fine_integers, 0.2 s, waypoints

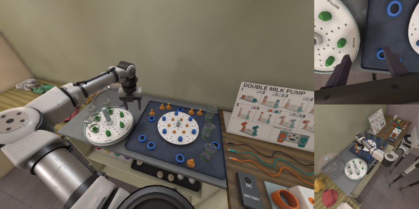R 733 119 183, 0 1 -100, 2 -100 -1, 61. Base. Camera 254 -2 626, 75 -2 -66, -3 -100 0
73309,11941,18256,-31362,-384,13,6122,0,0,0

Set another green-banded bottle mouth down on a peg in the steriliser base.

68179,2738,17973,-31403,-274,-11,6722,-36,8,0
